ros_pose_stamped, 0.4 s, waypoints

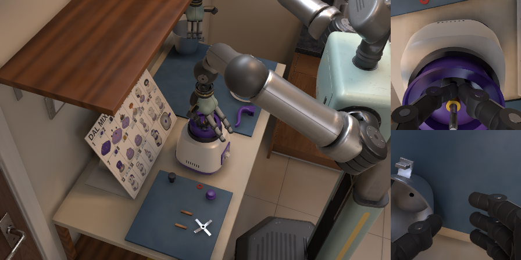R 588 -596 173, 0 0 -100, -19 98 0, 28, tips 0 -24 145, 23 22 146, 0 22 147, -23 22 147. L 487 -37 200, 0 0 -100, 89 -46 0, 0, tips 0 10 146, 23 -101 131, 0 -4 146, -23 -102 129. Base. Camera 427 989 1291, 5 -67 -74, -99 -13 5
right_pose: {position: {x: 0.5882, y: -0.5962, z: 0.1729}, orientation: {x: -0.097, y: 0.995, z: 0.000, w: 0.001}}
right_gripper: {position: 0.0282}
right_thumb: {thumb_x: 0.0000, thumb_y: -0.0236, thumb_z: 0.1446}
right_index: {index_x: 0.0230, index_y: 0.0222, index_z: 0.1465}
right_middle: {middle_x: 0.0000, middle_y: 0.0223, middle_z: 0.1468}
right_ring: {ring_x: -0.0230, ring_y: 0.0218, ring_z: 0.1465}
left_pose: {position: {x: 0.4872, y: -0.0375, z: 0.1996}, orientation: {x: -0.854, y: -0.520, z: 0.001, w: 0.000}}
left_gripper: {position: 0.0000}
left_thumb: {thumb_x: 0.0000, thumb_y: 0.0102, thumb_z: 0.1458}
left_index: {index_x: 0.0230, index_y: -0.1006, index_z: 0.1310}
left_middle: {middle_x: 0.0000, middle_y: -0.0039, middle_z: 0.1461}
left_ring: {ring_x: -0.0230, ring_y: -0.1022, ring_z: 0.1294}
base: {forward: 0.0000, left: 0.0000, turn_left: 0.000}

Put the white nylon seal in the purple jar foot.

right_pose: {position: {x: 0.5890, y: -0.5959, z: 0.1730}, orientation: {x: -0.097, y: 0.995, z: 0.000, w: 0.001}}
right_gripper: {position: 0.0274}
right_thumb: {thumb_x: 0.0000, thumb_y: -0.0229, thumb_z: 0.1448}
right_index: {index_x: 0.0230, index_y: 0.0208, index_z: 0.1464}
right_middle: {middle_x: 0.0000, middle_y: 0.0222, middle_z: 0.1470}
right_ring: {ring_x: -0.0230, ring_y: 0.0224, ring_z: 0.1467}
left_pose: {position: {x: 0.4853, y: -0.0398, z: 0.1964}, orientation: {x: -0.854, y: -0.520, z: 0.002, w: 0.002}}
left_thumb: {thumb_x: 0.0000, thumb_y: 0.0022, thumb_z: 0.1418}
left_index: {index_x: 0.0230, index_y: -0.0909, index_z: 0.1382}
left_middle: {middle_x: 0.0000, middle_y: 0.0061, middle_z: 0.1421}
left_ring: {ring_x: -0.0230, ring_y: -0.0931, ring_z: 0.1368}
base: {forward: 0.0001, left: 0.0001, turn_left: 0.001}
